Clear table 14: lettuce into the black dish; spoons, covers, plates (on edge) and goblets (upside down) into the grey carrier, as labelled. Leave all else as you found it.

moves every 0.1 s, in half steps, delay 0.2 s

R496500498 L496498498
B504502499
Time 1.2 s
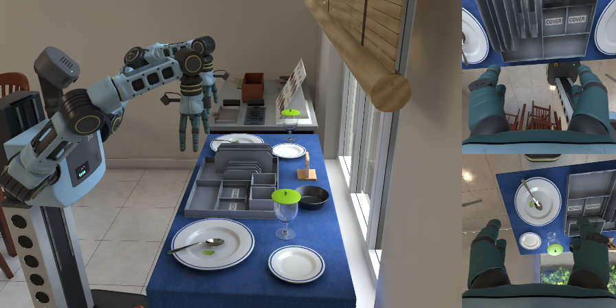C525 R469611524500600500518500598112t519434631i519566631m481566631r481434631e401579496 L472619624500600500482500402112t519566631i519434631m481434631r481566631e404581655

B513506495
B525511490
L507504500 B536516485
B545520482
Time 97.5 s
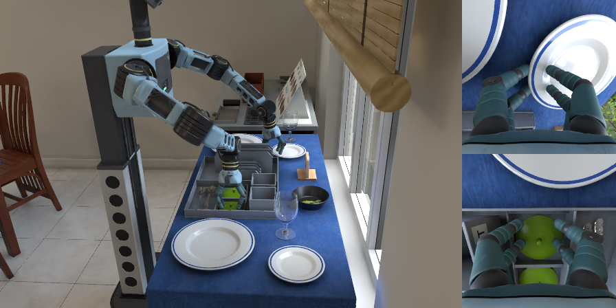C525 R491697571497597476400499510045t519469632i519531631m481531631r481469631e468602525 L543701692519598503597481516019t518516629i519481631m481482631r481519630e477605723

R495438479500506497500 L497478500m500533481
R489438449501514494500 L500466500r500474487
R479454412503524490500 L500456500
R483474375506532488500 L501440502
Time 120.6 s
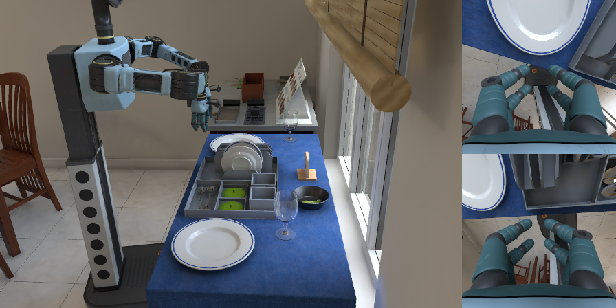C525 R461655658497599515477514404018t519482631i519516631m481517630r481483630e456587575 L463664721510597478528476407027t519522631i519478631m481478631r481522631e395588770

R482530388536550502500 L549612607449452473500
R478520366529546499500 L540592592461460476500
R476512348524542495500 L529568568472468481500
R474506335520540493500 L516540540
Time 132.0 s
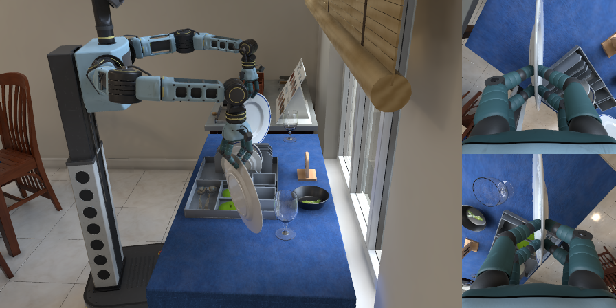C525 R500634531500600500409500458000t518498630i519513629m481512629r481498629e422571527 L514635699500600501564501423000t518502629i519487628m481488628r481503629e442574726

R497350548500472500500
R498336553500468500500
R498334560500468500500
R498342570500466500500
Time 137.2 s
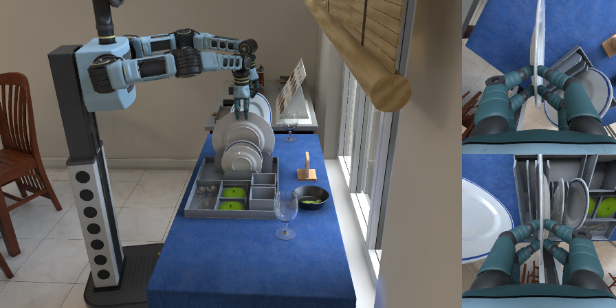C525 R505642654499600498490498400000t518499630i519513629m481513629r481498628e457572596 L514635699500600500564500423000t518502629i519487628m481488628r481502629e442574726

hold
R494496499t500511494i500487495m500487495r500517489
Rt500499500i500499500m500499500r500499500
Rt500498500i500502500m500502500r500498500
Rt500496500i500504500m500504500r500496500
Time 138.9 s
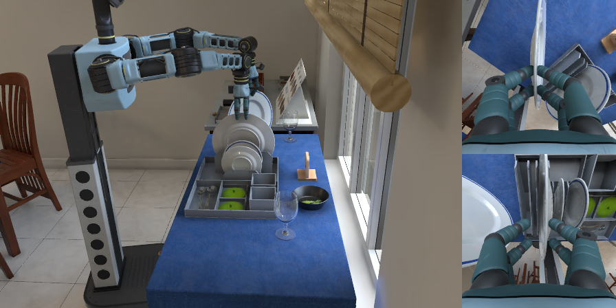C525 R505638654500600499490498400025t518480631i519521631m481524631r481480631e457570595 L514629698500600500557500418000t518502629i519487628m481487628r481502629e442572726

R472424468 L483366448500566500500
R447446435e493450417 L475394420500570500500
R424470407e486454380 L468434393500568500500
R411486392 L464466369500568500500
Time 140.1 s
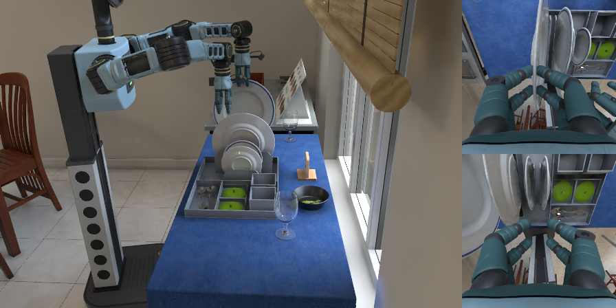C525 R488625632500600499490499400024t518480631i519520631m481520631r481480631e451558566 L507613671500600501490501400000t518502628i519487629m481487629r481501628e443564713

L494494499
hold
hold
R498498484 L497498507500498500500
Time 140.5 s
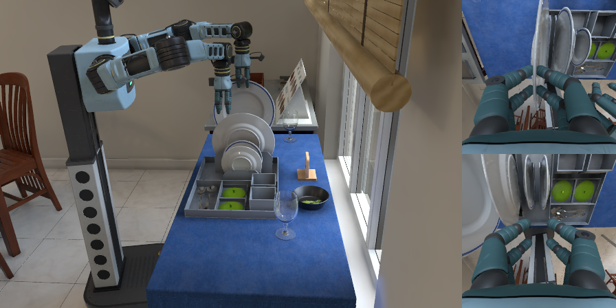C525 R487625632500600499490499400024t518480631i519520631m481520631r481480631e451558566 L507613670500600500490500400000t518502628i519487629m481487629r481501628e443564713

R501498463 L500502510500496500500
R503498424 L501516509
R506498398 L499528506
R506500398 L497538495
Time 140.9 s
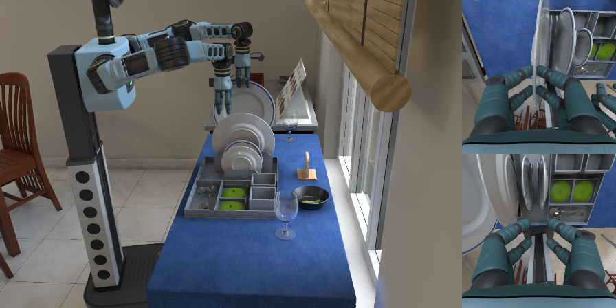C525 R488625629500600499490499400024t518480631i519520631m481520631r481480631e451558564 L508614672500600500492500400000t518502628i519487629m481487629r481501628e443564713

R506498415 L495540486
R502498447 L494538475
R499498474497500500500 L490536465502500499500
L490532458
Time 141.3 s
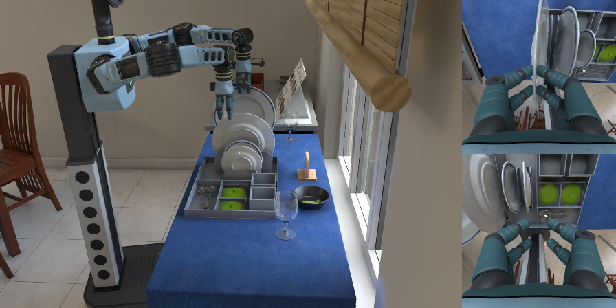C525 R489625613500600499490499400024t518480631i519520631m481520631r481480631e445560552 L508621670500600501492501400000t518502628i519487629m481487629r481501628e444567713

L490532458503500500500
L491536463503500500500
L492542471
L494546485
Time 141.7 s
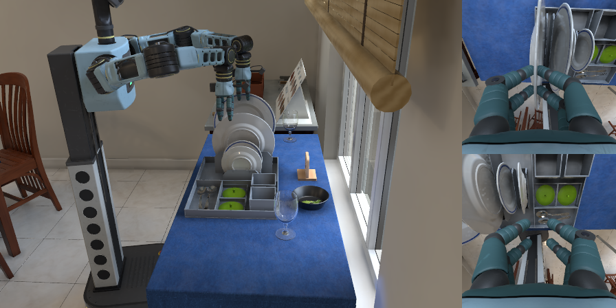C525 R489625612500600498490498401024t518480631i519520631m481520631r481480631e445560551 L507626664500600502492502400000t518502628i519487629m481487629r481501628e445569709

L495550493
L496550501
L496548501
L496536501
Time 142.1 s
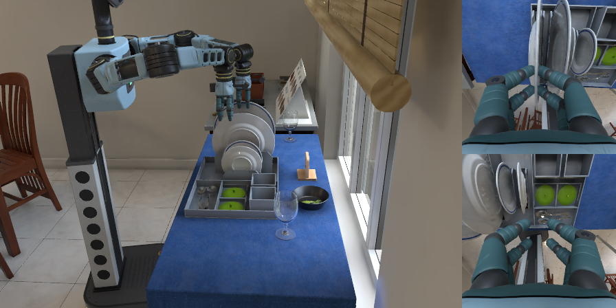C525 R489625612500600498490498401024t518480631i519520631m481520631r481480631e445560551 L507634661499600503492503400000t518502628i519487629m481487629r481501628e445573706

L496526501
hold
hold
Lt501484490r500473477
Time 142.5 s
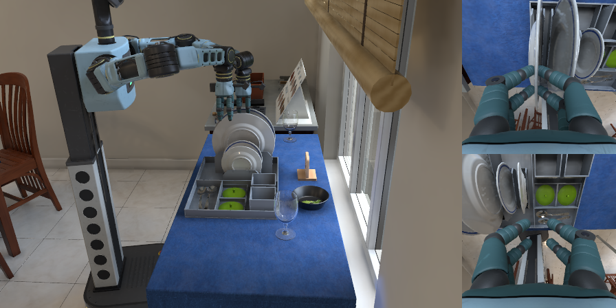C525 R489625612500600498490498401024t518480631i519520631m481520631r481480631e445560551 L507641661499600503492503400000t518502628i519487629m481487629r481502628e445577705

hold
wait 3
L497496500
hold
hold
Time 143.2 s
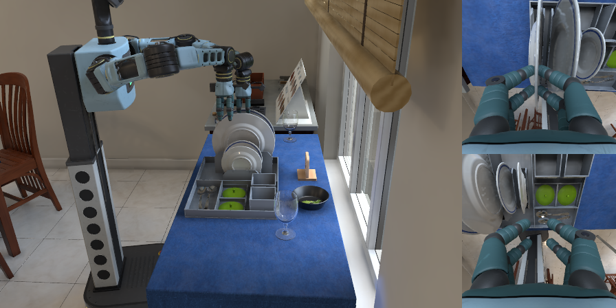C525 R489625612500600498490498401024t518480631i519520631m481520631r481480631e445560551 L507641661500600503492503400000t519502629i519487628m481487629r481502628e445577705

hold
L496498501t500488493i500516493m500517492r500478484
Lt500496498i500506498m500506498r500492496
Lt500501500i500499500m500499500r500501500
Lt500503500i500497500m500497500r500503500
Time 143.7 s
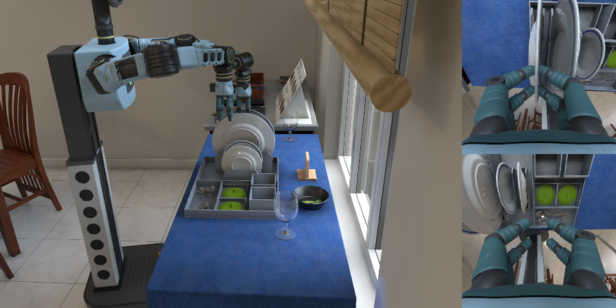C525 R489625612500600498490498401024t518480631i519520631m481520631r481480631e445560551 L507641661500600503492503400000t519503629i519487629m481487629r481502629e445577705

Lt500504499i500495500m500495500r500504499
Lt500515500i500489501m500489501r500515500
Lt500514502i500490502m500489502r500515502
Lt500510502i500495502
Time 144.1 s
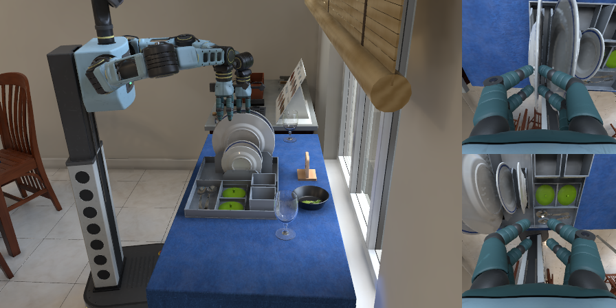C525 R489625612500600498490498401024t518480631i519520631m481520631r481480631e445560551 L507641661500600503492503400012t519510629i519482629m481481629r481508629e445577705

R497498502
Lm500499501
L498498501m500503500
L498488501m500506500r500502500
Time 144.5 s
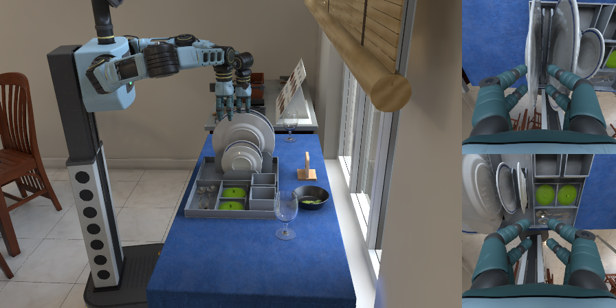C525 R489625612500600498490498401024t518480631i519520631m481520631r481480631e445560551 L507641661500600503492503400027t519519631i519476631m481473631r481519631e445577705

L497476500t500501500m500506500
L496452501
L496432501i500503500m500504500
L496420501i500504500m500502500
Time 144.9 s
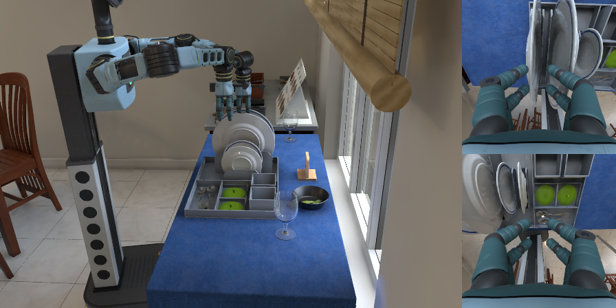C525 R489625612500600498490498401024t518480631i519520631m481520631r481480631e445560551 L507638661500600503492503400027t519520631i519476631m481478631r481520631e445576705

L496420501i500503500
L496440501
L497464502
hold
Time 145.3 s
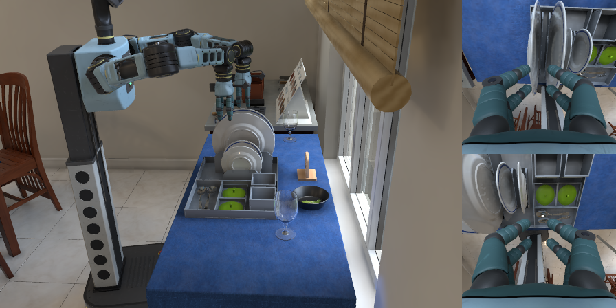C525 R489625612500600498490498401024t518480631i519520631m481520631r481480631e445560551 L507627661500600503492503400024t519520631i519480631m481480631r481520631e445570705

hold
hold
hold
B502498497
B510493487
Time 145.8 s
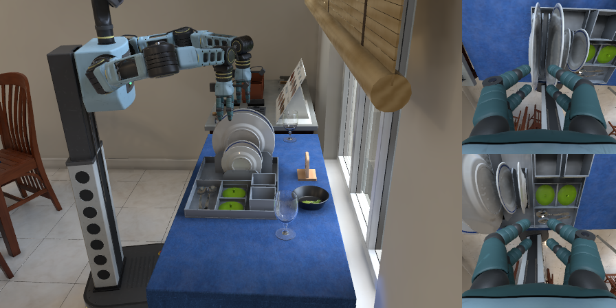C525 R489625612500600498490498401024t518480631i519520631m481520631r481480631e445560551 L507625661500600503492503400024t519520631i519480631m481480631r481520631e445570705

B520485472
B530477458
B538471447
B543466439
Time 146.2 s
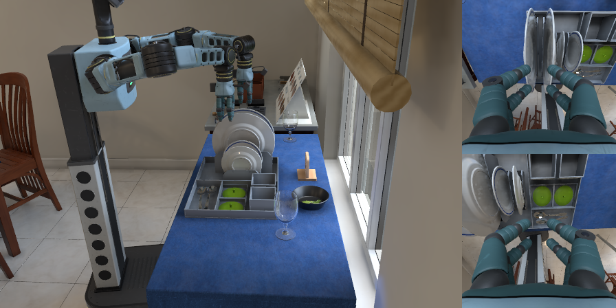C525 R492625603500600497485497401024t518480631i519520631m481520631r481480631e446560541 L513624651500600502487502401024t519520631i519480631m481480631r481520631e457570693

B545464435
B545463435
B543466438
B538470445
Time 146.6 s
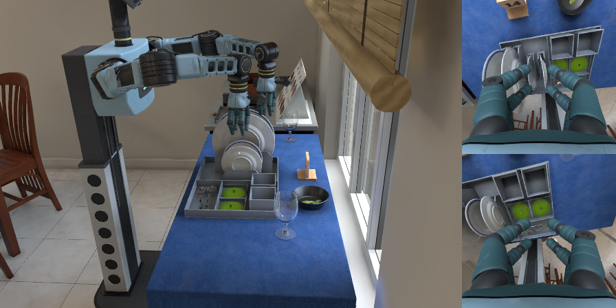C525 R504626567499600498468498405024t518480631i519520631m481520631r481480631e445560515 L532626611500600503470503405024t519520631i519480631m481480631r481520631e484570663

B531476456
B522483469
B512491483
hold
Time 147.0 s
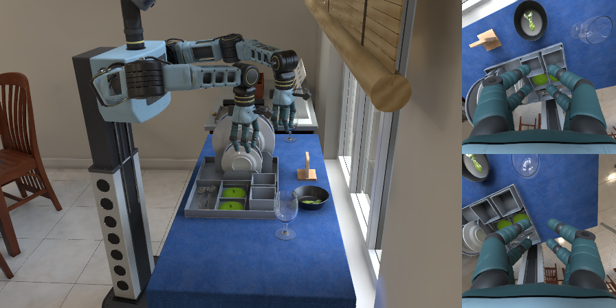C525 R506626536499600499454498411024t518480631i519520631m481520631r481480631e441560496 L541625575500600503456503410024t519520631i519480631m481480631r481520631e500570638

hold
hold
hold
hold
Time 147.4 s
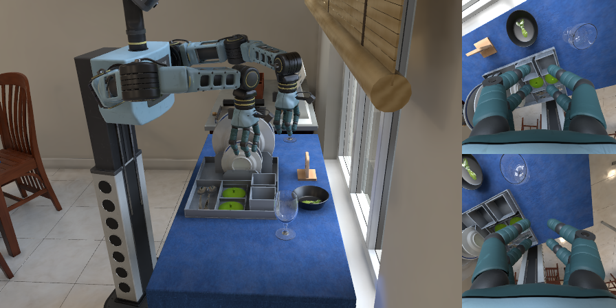C525 R505625534499600498452498412024t518480631i519520631m481520631r481480631e441560495 L541625572501600502454503411024t519520631i519480631m481480631r481520631e501570637

hold
hold
hold
hold
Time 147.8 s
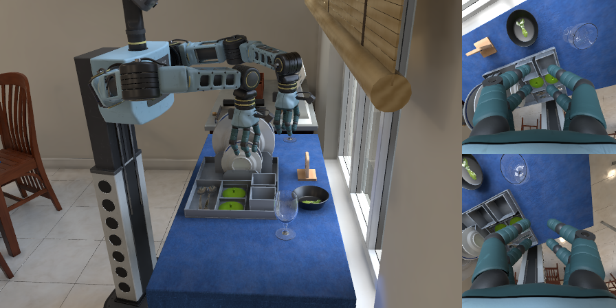C525 R506626533499600498452498412024t518480631i519520631m481520631r481480631e441560495 L541625571501600503454503411024t519520631i519480631m481480631r481520631e501570636

hold
hold
Rt500499500i500501500m500501500r500499500
R503510505497502495500t500487500i500513500m500513500r500487500
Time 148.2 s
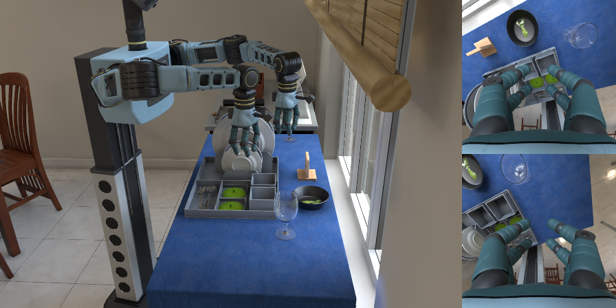C525 R506625533499600498452498412024t518480631i519520631m481520631r481480631e441560495 L541625572501600503454503411024t519520631i519480631m481480631r481520631e501570636

R511524512492506489500t500475500i500525500m500525500r500475500
R525550521481512477500t500466500i500534500m500534500r500466500
R540574528473520465500t500468500i500534500m500534500r500466500
R550596536466524458500t500480499
